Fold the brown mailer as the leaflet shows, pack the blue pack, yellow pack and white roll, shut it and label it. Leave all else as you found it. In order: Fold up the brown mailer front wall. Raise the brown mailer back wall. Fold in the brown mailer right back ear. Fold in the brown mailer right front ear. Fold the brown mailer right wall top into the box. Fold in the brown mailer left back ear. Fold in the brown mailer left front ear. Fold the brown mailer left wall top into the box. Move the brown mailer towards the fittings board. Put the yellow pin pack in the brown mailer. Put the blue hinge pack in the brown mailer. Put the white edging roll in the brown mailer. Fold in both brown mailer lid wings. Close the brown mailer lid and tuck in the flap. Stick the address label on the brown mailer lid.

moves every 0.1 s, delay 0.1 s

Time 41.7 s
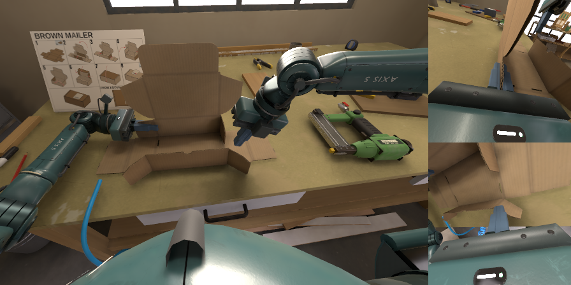C546 R518582326466593514594533509000e609523297 L455592358598517511512500401003e401582276 E493546

R503528480498509499500
R501541492498504501500
R504537504499500504500
R509523512500498505500
R511512522500496506500
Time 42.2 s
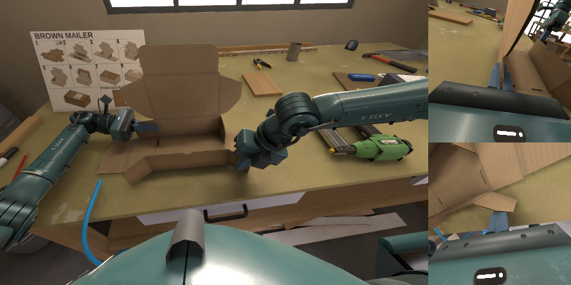C546 R520596318466593516594535498000e611528297 L454592358598517512512500401003e402583276 E493546

R511511531498494506500
R505504535497491506500
R498498533497489504500e491501509
R489498530495490501500e480498519
R481499526494493499500
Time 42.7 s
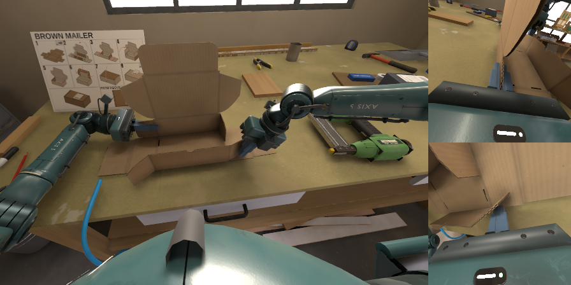C546 R523600333457590506590542509000e613532295 L455592358598517512513500401003e401583276 E493546

R473499518494496498500
R469499509495498497500
R468499499498499495500
R466499493501500494500
R473500485501501492500e469485513
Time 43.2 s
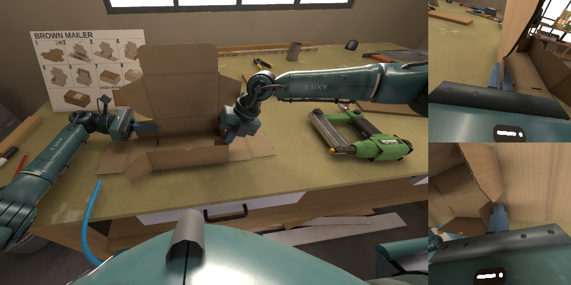C546 R508599338463593495592537511000e597531308 L454592358598517512512500401003e401582276 E493546

R480500479501501490500
R489500483501500492500
R496501492
R499498499
R499494503
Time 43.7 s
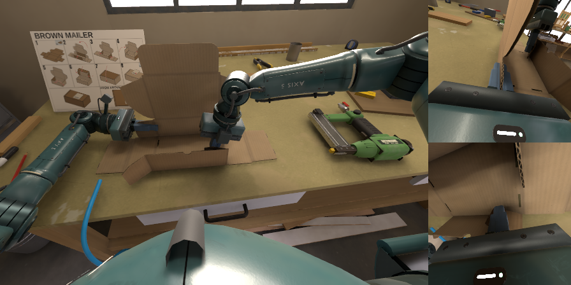C546 R501599332474597497596526511000e585525312 L455591358598517511511500401003e401582276 E493546

R498483505
R498472506
R505461506504501501500
R515455505508501501500
R515466503507501501500
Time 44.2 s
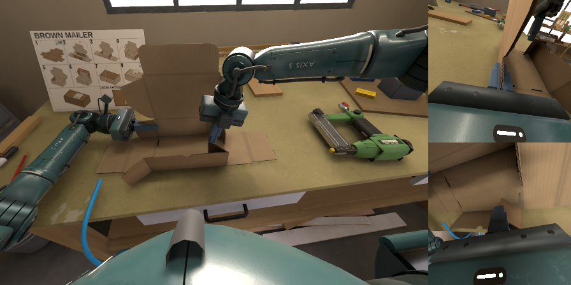C546 R502585335474596501596526511000e586521311 L455592358598517511511499401003e402582276 E493546

R506486502503500500500e506490494
R501499501
hold
hold
hold
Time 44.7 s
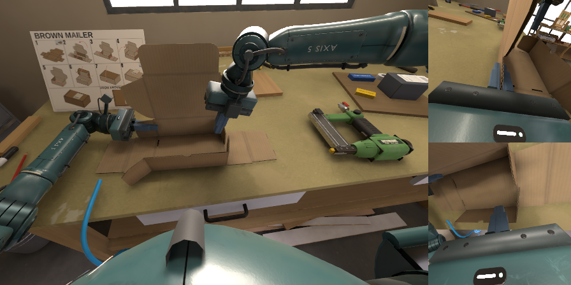C546 R505579335473596505596526513000e590516308 L455591358598517511511500401003e401582276 E493546

hold
R500501485502502499500
R501502470505503498500
R501502461506503497500
R499506461506503497500
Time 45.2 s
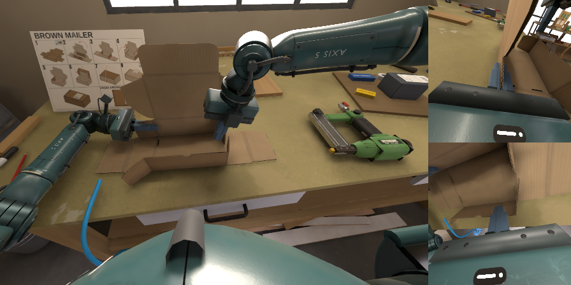C546 R505579327476596511597523511000e591514306 L455591358598517511511500401003e401582276 E493546

R495517474
R491527489e485503508
R492526500e486505508
R495516505e491507506
R497504510500500500500
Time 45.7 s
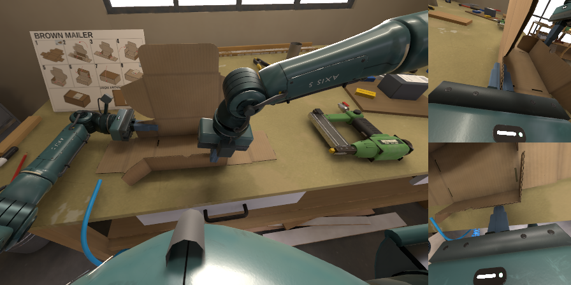C546 R502588318478596515597521510000e586512308 L455592358598517511511499401003e401582276 E493546

R498498513
R499498508
R501501498
R502503489
R504503485
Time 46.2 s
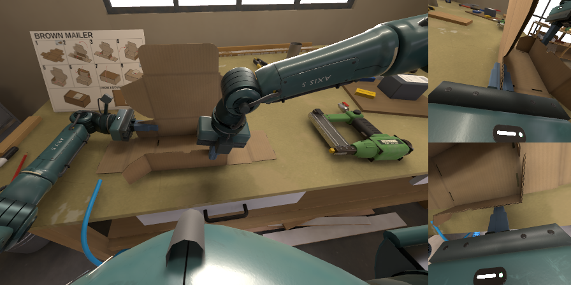C546 R501590321478596515597521510000e585514309 L455592358598517511512500401003e401582276 E493546

R515498491499503504500
R529491501497506508500
R544487507496507513500
R553485509495508516500
R554489511494508516500e565526444 L499499501499500499500
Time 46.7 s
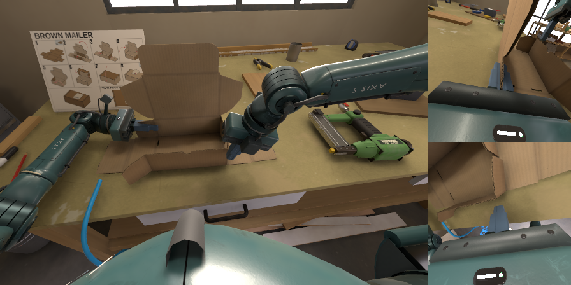C546 R516586319466593514594535501000e603518300 L455592358598517511511500401003e402582276 E493546

R550494513494507515500 L498498502497500498500
R547497518495506514500 L498498502496500496500
R546498523495505514500 L498497502495500494500
R543498526495504514500 L497496502495500493500
R539500528495503514500 L497496503496500494500
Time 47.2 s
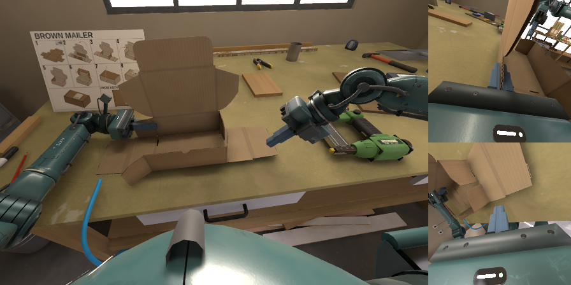C546 R543583329442581510580559485000e629532273 L454590359599511510511491401003e403582278 E493546

R533507531495502514500 L498498502497500495500
R527515533495502513500 L499499501498500497500
R515526526496501509500 L500500500499500498500
R502534516498501505500 L500499500
R488530507e491504516
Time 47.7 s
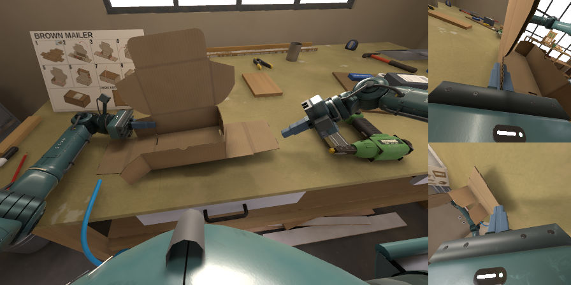C546 R556592343426567505564573476000e629538272 L453589359599506510510486402003e404582279 E493546

R478518503e492499515
R471506501
R468496500
R471481501
R473468501502499499510
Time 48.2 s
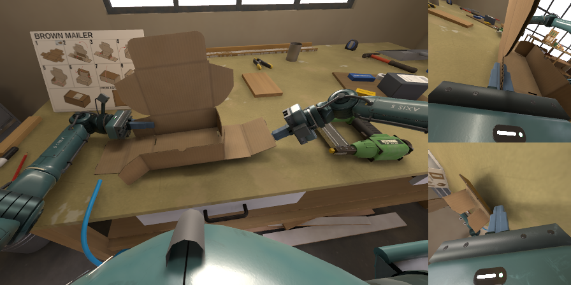C546 R544597344426566506564573476000e625538280 L451590359599508510511486402003e404581279 E493546

R478467503506498496508 L506499500500501498500
R478469503510496493521e493481508 L507501499499501500500
R482474503514494488500e491477509 L506503500499501502500
R486477503517493483530e489474509 L505504500499501504500
R486479503518492481500 L504504500499500505500
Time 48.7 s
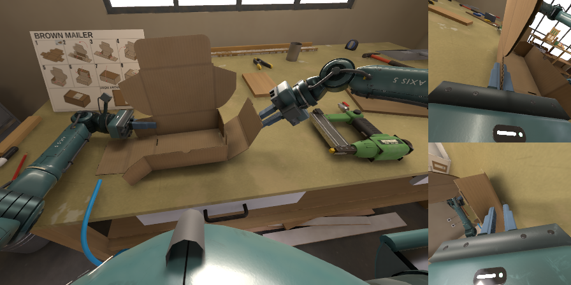C546 R534581346435575512575566493022e622530285 L453591360599510509511485402003e404581279 E493546

R483479504517491481531 L502504500499500506500
R476482504514495480500 L501503500
R471486504510500481519 L501502500500500503500
R478492503506502487500 L501502499502500502500
R489497502503502494500 L501502498504501503500
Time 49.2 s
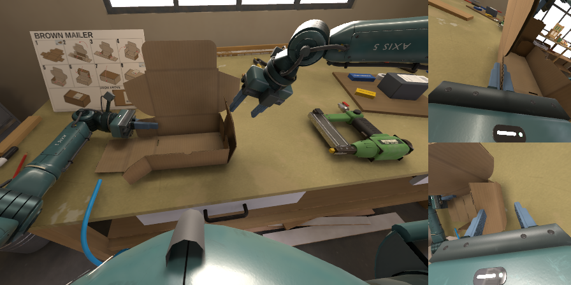C546 R522571348463588528593534514063e609513294 L454591360598515510512485402003e403581279 E493546

R490499500502501497500 L501501497508501504500
R484499500503501497509 L501501496510500504500
R478501500504502495500e474484510 L500502496509500503500
R476504500505502493508 L500502497506500503500
R477508500505502492500 L500501499
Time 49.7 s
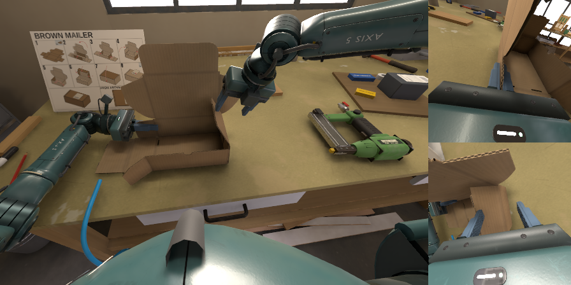C546 R513571349472589535596525513076e598506299 L455592358598515512512498401003e402583276 E493546

R479512500505502492500
R482518500504502492500
R485523500503502493500
R490526500502502493500
R495526500501502492494
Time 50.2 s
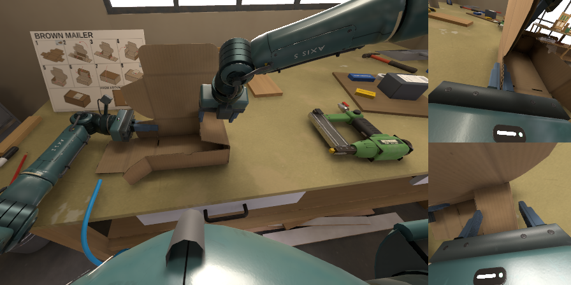C546 R503580348486589543599510511080e580502305 L455592358598515512512499401003e402583276 E493546

R500527499501503490500e471503508
R504529499501503488484e470503507
R510538499499503486500
R514546499497504486481
R500503503499500500500 L500503503499500500500
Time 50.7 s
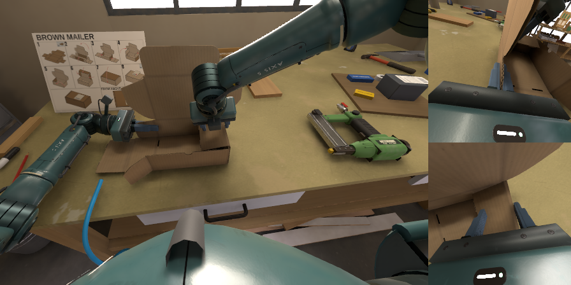C546 R504586350511586549599485505056e564501309 L455592359598516513513501401003e402583277 E493546

R497502503498499505507
hold
hold
hold
R501503500499500502495
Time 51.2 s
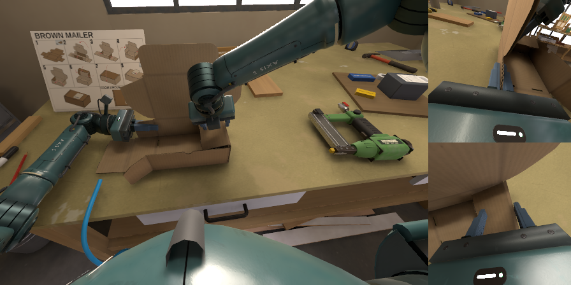C546 R504586350511586549599484505059e562501308 L455592358598515513513500401003e402583276 E493546

R502502500
R503501500499499501524
R503501500
R502502500499500501500
R501506500496498507500
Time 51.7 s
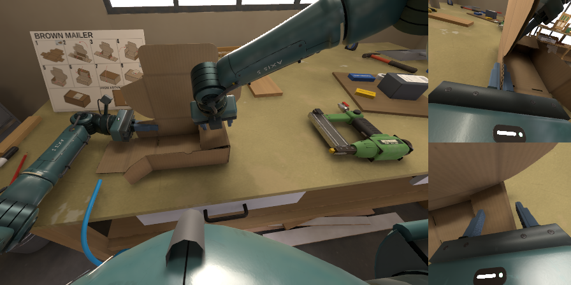C546 R505586350510587549599486505071e564501308 L455592358598515513513500401003e402583276 E493546

R501512500494496512500
R503519500495497507492
R503523499498499498474
R505523499500501490500
R510521501501503487470
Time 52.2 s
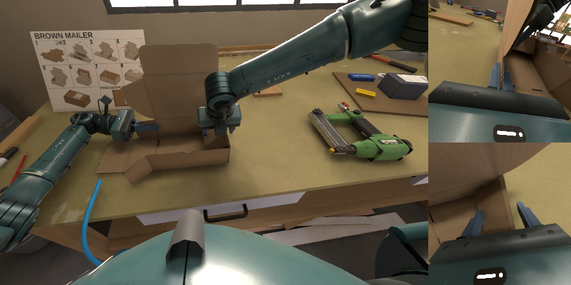C546 R506594350502590544599493509069e570506310 L455592358598515512513499401003e402583276 E493546

R510515502501503490500
R508508503500501494474
R508503502e502504502
R508502501500501498490e506503502
R507502500500501499490e504502501
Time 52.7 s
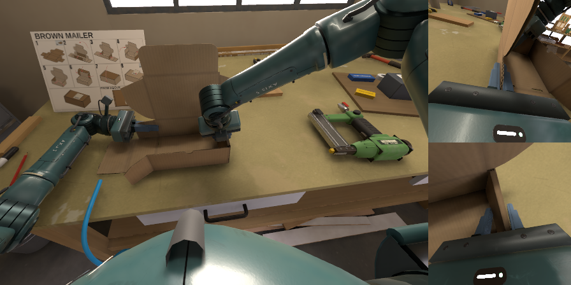C546 R510599350514589544598481507033e564508312 L455592358598515513513499401003e402583276 E493546

R507502501499501499490
R506502501499500500490
R505501501500500501490
R503501500500500503490
R502501500499499505490
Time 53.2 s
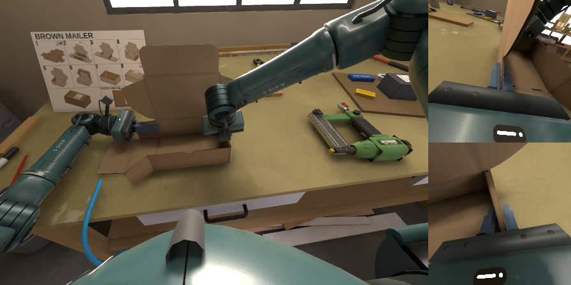C546 R512599350510589544599485508018e568509312 L455592358598515512513499401003e402583276 E493546

R501501500499499506491
R501500500500499506492
R501500500500500506494
R501500501499500504495
R501500501499501501495
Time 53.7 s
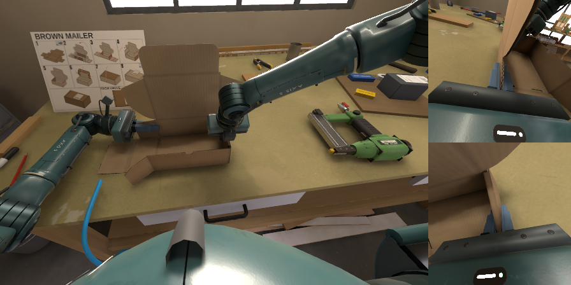C546 R511599350495590543599500512009e576511311 L455592358598515512513500401003e402583276 E493546

R501499501500501500500
hold
hold
R501502500500501500507
R501505500500501501500
R500509500
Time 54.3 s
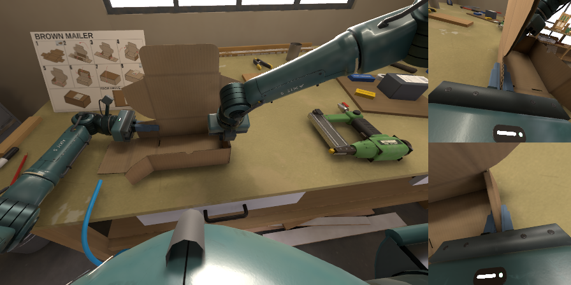C546 R511599350495590542599500512009e577511311 L455592358598515512513500401003e402583276 E493546

R500513499500501501507e502512504
R500516499e503516505
R500516499500501500507e502516505
R500516499
R500516500
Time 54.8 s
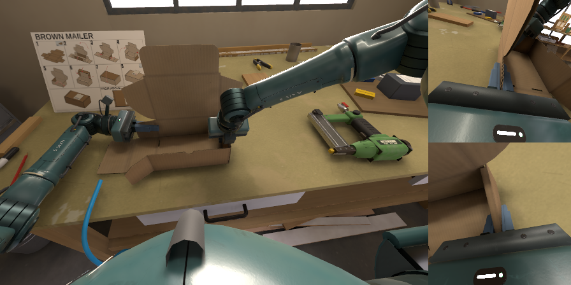C546 R510603350494590543599501511010e578515312 L455592358598515512513500401003e402583276 E493546

R500516500
R500516500
R500516500501500501500
hold
hold
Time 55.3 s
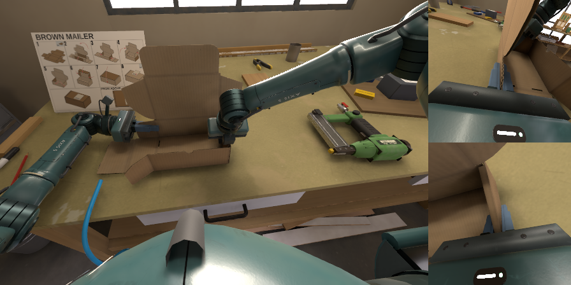C546 R510603350494591542599501511010e578516313 L455592358598515513513500401003e402583276 E493546

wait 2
R500512501501500500490
R500508501 L498501501500500501523
R500504501
R500501501 L499500501
hold
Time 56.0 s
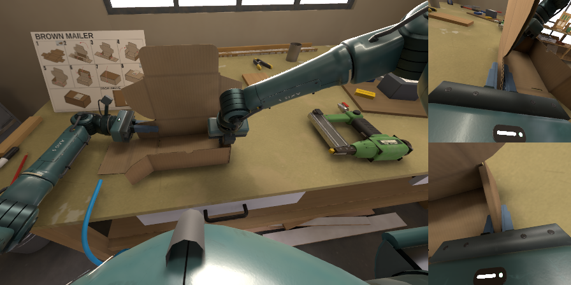C546 R511603350495591541599501511009e578516312 L455592358598516513513500401015e402583276 E493546

L497499500
L483497498
R499500501 L468495496
L456493495500501501500
L452492495
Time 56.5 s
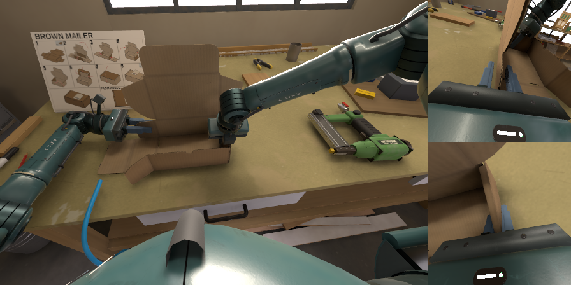C546 R511603350495591541599501511009e578516312 L448591357598516513513500401026e399581275 E493546

L461493496501501502500
L475497497502502503495
L487500500509503505500
L495502503517505508494
L498504505527506513500
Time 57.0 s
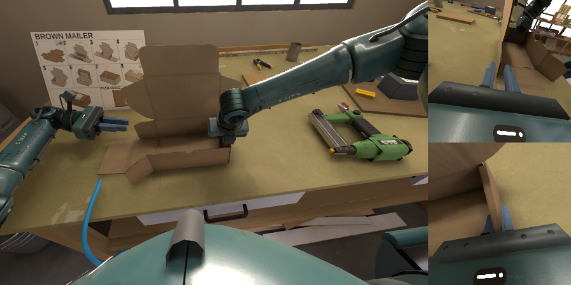C546 R510603350495591541599501511009e578516312 L430588355597519511510504401021e395574277 E493546

R500501501501500501500 L498505507536507517496
L497505508541508519500
L497504509543509520497
L497504509543509520500
L497504509540508518493
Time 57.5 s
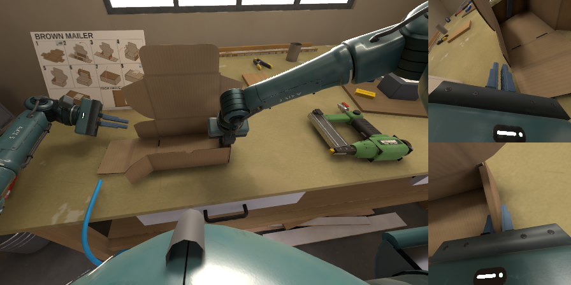C546 R510603350494591542599501511009e578516312 L429590359590540519486566426007e393573275 E493546

L497504507533507515500
L499503506525505511500
L506503505515503507500
L516504504
L529506504
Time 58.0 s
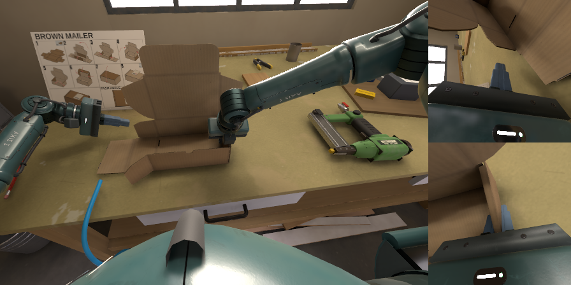C546 R510603350494591542599501511009e578516312 L429592363581547534460588472000e391576270 E493546

L535506503501500500500
L524504493503500501500
L506502481504500502500
L500500472507500503500
L505500468510501505500
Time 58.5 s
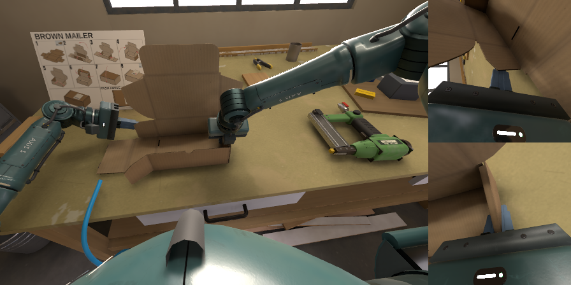C546 R510603350494591541599501511009e578516312 L440594360580548536458588476000e391580266 E493546

L513502470511502508500
L520502475511502511500
R501501501 L527504483508503516500
L530505491505504522500
L530505500502505528500
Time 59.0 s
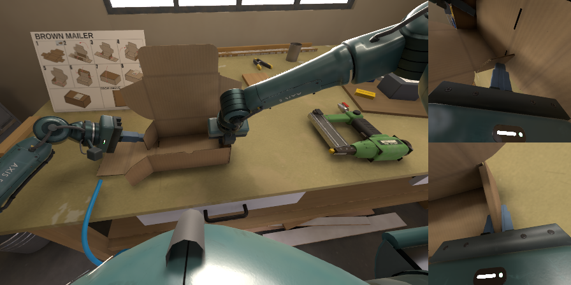C546 R510603350494591542599501513009e578516312 L448595346572555543442581493000e384581254 E493546

L528505507500505531500
L525504516499503528500
L521504522498500522500
L513502517499499513500
L505501508499500505500
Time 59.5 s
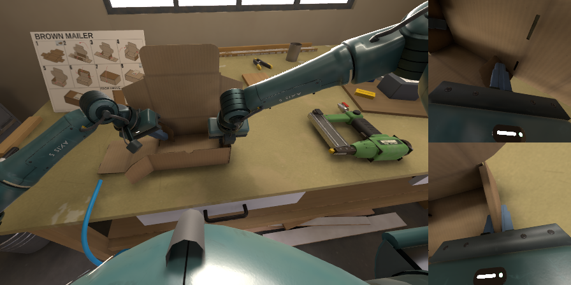C546 R511603350495591541599501511009e578516312 L462598351539583540410543498000e394575275 E493546

L500500501
L498500496
L495498485499500499500
L491496475496501498500
L483492468491502497500e483497483
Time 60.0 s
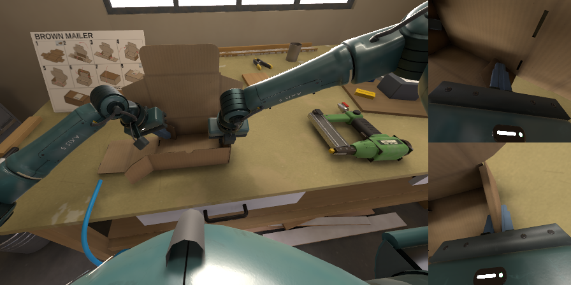C546 R511603350494591541599501511009e578516312 L463598350536585538408539498000e395574277 E493546

L476488466487503497500
L476480465488503499500
L480472464491502502500
L487469461495500506500
L494473458498498508500
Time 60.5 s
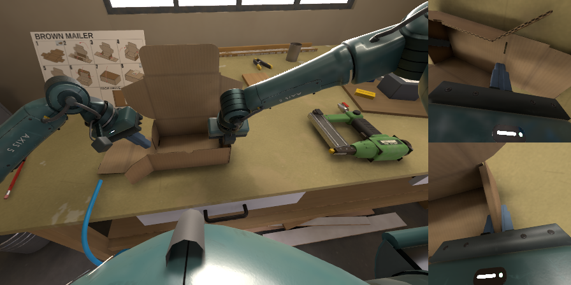C546 R511603350494591542599501511009e578516312 L452589332539590522409541494000e385569268 E493546

L500486452498491508500
L503502450497485506500
L503518464498487502500
L502529484
L500536496499498498500
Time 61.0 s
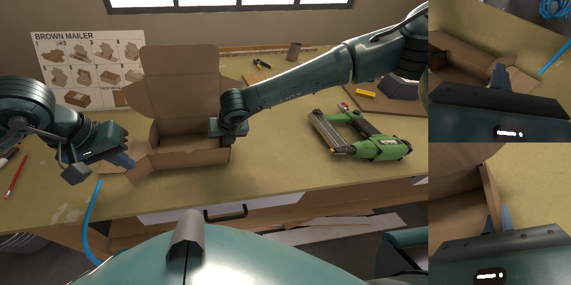C546 R510603350494591542599501511009e578516312 L452585309525594524407530478000e379564262 E493546

L498537501500500497500
L489526509501502495500
L481513518500504494500
L482504527500507493500
L488500530499510494500
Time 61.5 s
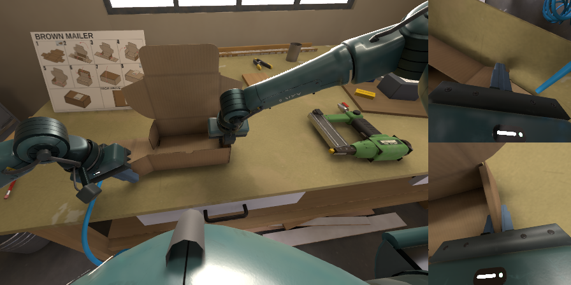C546 R511603350495591542599501511009e578516312 L447600312531592523409536479000e376567251 E493546

L497499532497510496500
L504498532495509499500
L513499529493507500500
L521499524492504500500
L527500516495501502500
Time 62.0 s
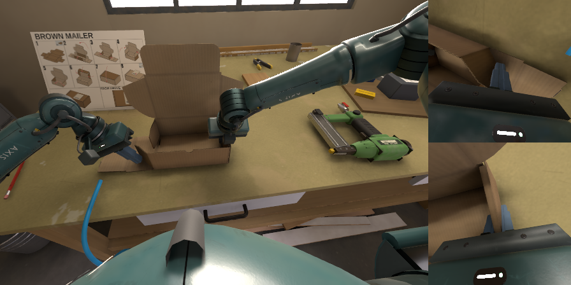C546 R511603350495591542599501510009e578516312 L447599328541591510409541491000e383570264 E493546

L531500508498500506500
L532500498499500508500
L530500490499500508500
L523501487500499508500
L515501488500500507500
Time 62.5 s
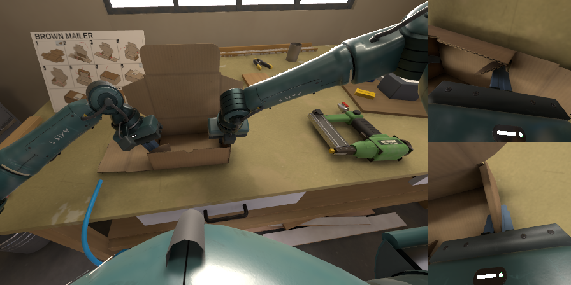C546 R510603350494591541599501511009e578516312 L463599331531595503406531490000e395571279 E493546

hold
L502499498
L500492503
L500482507
L497470507501499500500
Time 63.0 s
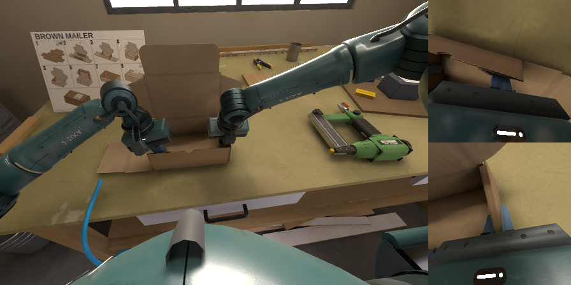C546 R510603350494591542599501512009e579516312 L467598328525597503404525490000e398570282 E493546

L494462504503499501500e495476507
L490463502505499501500e489474502
L488470501506500501500
L491483500504500500500
hold
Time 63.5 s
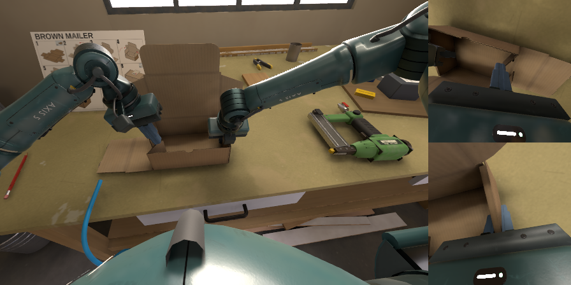C546 R510603350494591542599501511009e578516312 L463581330524597510404525490000e395559284 E493546

hold
hold
hold
hold
hold
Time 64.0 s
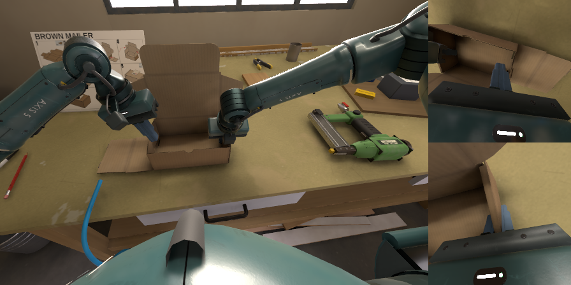C546 R510603350494591542599501511009e578516312 L462579330524596511404525491000e394559284 E493546

L493500500500499498500
L484500498500497496500
L471501496499495493500
R500501501501500501500 L461501495499494490500
R500501501501500503500 L451501494499493487500
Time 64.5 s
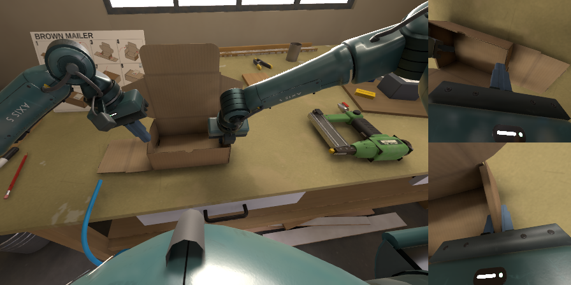C546 R510603350494591542599501511009e578516312 L458579329528595512405529488000e388560277 E493546

R501501501501501505500 L446502494499492485500
R501501501501501507500 L444502494498491483500
R501501501500501508500 L445503493498492483500
R501502501500501507500 L450504494499493484500
R500502501500500506500 L456506497499494485500
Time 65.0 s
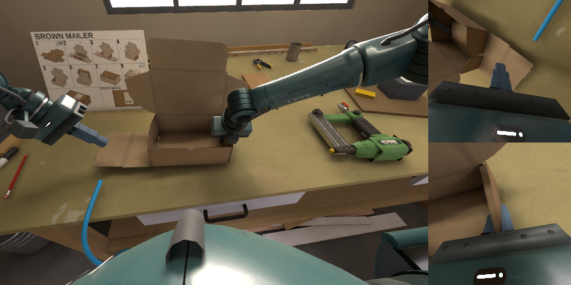C546 R511603350486590541599510510009e583518311 L427580326553583516421555473000e373559250 E493546

L463513506499495486500
L471522515498497487500
L484533517498498491500
L496538514499499495500
R500501501502501501500 L510531510
